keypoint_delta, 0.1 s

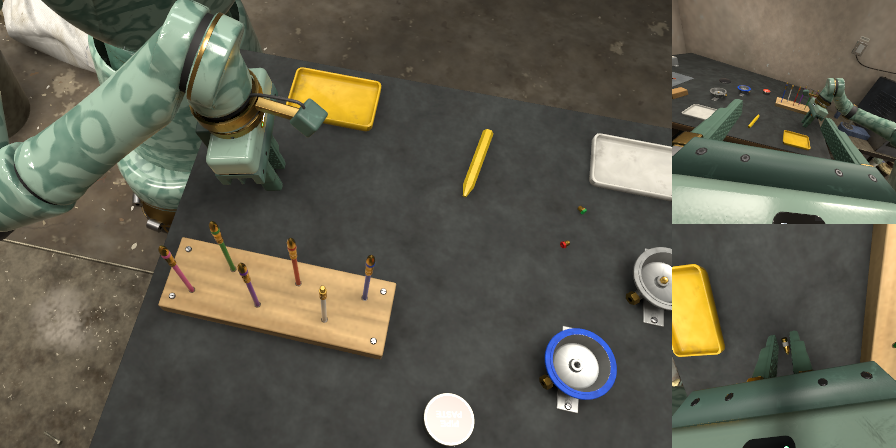R -72 612 334, 22 98 -2, -9 0 -100, 18. L 151 386 624, -18 10 -98, -98 -6 18, 110. Camera 627, 0 92 40, 100 0 0

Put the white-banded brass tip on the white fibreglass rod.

R500504500500501499501501499 L500500500
